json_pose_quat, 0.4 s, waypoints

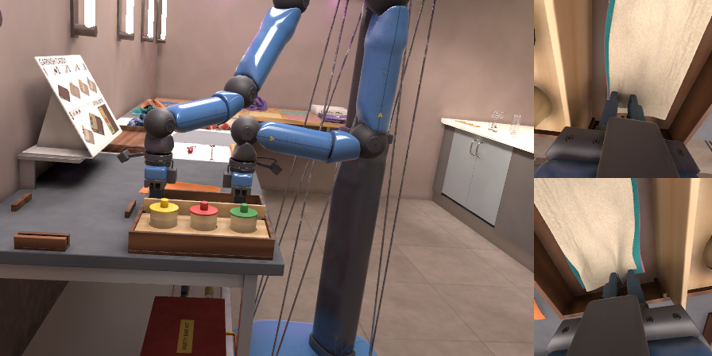R 557 21 874, 0 1 -100, 44 90 1, 18. L 369 109 874, 0 0 -100, -43 -90 0, 21. Base. Camera 895 1104 1286, -50 -83 -26, -87 49 10
{"right": {"position": [0.557, 0.021, 0.874], "rotation": [0.002, -0.224, -0.975, -0.006], "gripper": 0.018}, "left": {"position": [0.369, 0.109, 0.874], "rotation": [0.000, 0.976, -0.218, 0.002], "gripper": 0.021}, "base": [0.000, 0.000, 0.000]}

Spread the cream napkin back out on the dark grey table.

{"right": {"position": [0.557, 0.020, 0.871], "rotation": [0.003, -0.224, -0.974, -0.004], "gripper": 0.008}, "left": {"position": [0.369, 0.109, 0.871], "rotation": [0.000, 0.976, -0.218, 0.001], "gripper": 0.016}, "base": [0.000, -0.001, 0.000]}
